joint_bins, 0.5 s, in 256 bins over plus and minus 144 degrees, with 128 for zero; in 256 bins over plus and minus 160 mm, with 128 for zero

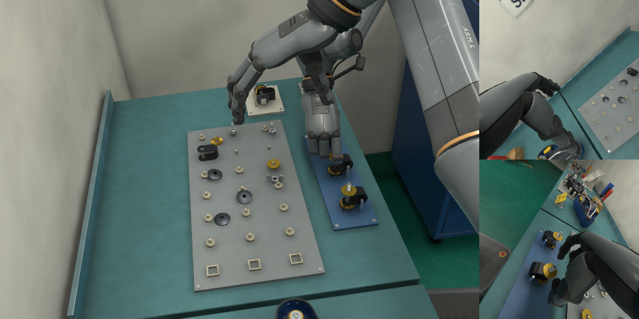R joints 26 69 -57 123 84 -47 -39, 394 -134 64, -7 1 -100, 7 100 0, 23, tips 17 19 108, 26 73 110, 6 44 74, -13 41 66. L joints 53 54 -40 137 49 -104 75, 497 92 369, 0 0 -100, -100 0 0, 96, tips 17 13 122, 29 -106 123, 6 -107 125, -18 -107 121. Torso joints 744. Camera 516 642 753, 7 -75 -66, -100 -1 -8

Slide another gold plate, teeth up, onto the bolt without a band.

126 128 131 124 117 134 150 61 128 128 128 128 128 128 128 128 128 128 128 128 128 128 128 128 128 128 128 255 128 128 128 128 128 128 128 128 128 128 128 128 128
